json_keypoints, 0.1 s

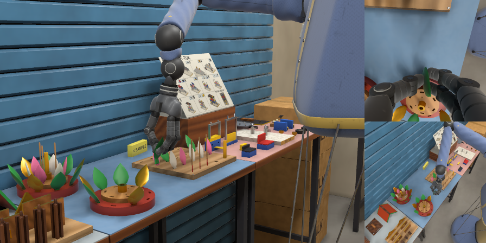R 596 -133 125, 17 7 -98, -90 42 -13, 1, tips 0 -12 176, 15 11 178, -15 11 178. Base. Camera 274 1370 503, 16 -97 -19, -99 -16 -1
{"arm": {"points": [575.9, -141.1, 243.0, 605.8, -137.1, 126.4, 587.0, -128.5, 123.7], "thumb": [0.0, -12.2, 176.3], "index": [15.2, 11.4, 177.7], "middle": [-15.2, 10.9, 178.0]}, "base": [0.0, 0.0, 0.000]}

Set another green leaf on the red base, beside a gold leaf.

{"arm": {"points": [564.6, -99.6, 226.2, 602.7, -92.7, 112.2, 583.3, -91.5, 107.5], "thumb": [0.0, 0.3, 170.2], "index": [15.2, 1.4, 173.8], "middle": [-15.2, 1.0, 174.3]}}
